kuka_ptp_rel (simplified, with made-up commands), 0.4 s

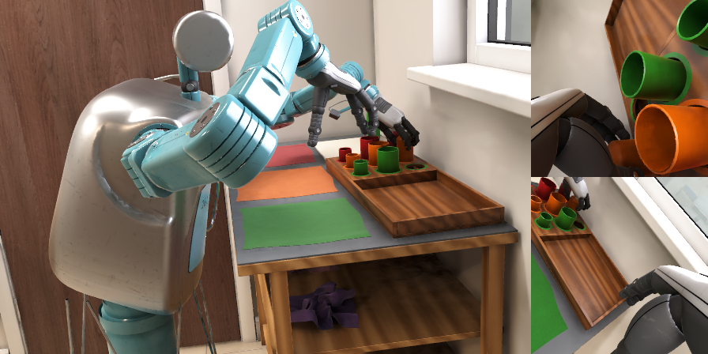R joints 137 58 -70 125 100 -86 42, 480 -180 218, 0 0 -100, 87 50 0, 96, tips 15 -12 123, 21 106 124, 4 106 125. L joints 93 54 -54 108 64 -70 -19, 670 264 83, 43 30 -85, -56 83 1, 34, tips 15 -19 124, 21 -67 125, 4 -69 125. Torso joints 70. Base. Camera 405 -1194 442, -6 96 -28, 100 4 -9

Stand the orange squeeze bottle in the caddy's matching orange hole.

R: PTP_REL {A1 0.04, A2 0.03, A3 0.04, A4 0.06, A5 0.04, A6 -0.02, A7 0.04}
L: PTP_REL {A1 0.01, A2 0.04, A3 0.03, A4 0.09, A5 0.00, A6 -0.04, A7 0.05}
L: GRIP(39.8)
L: SET_thumb({thumb_x -1.1, thumb_y 23.9, thumb_z 4.9})
L: SET_index({index_x 0.8, index_y -14.7, index_z 3.8})
L: SET_middle({middle_x -0.6, middle_y -12.9, middle_z 3.9})
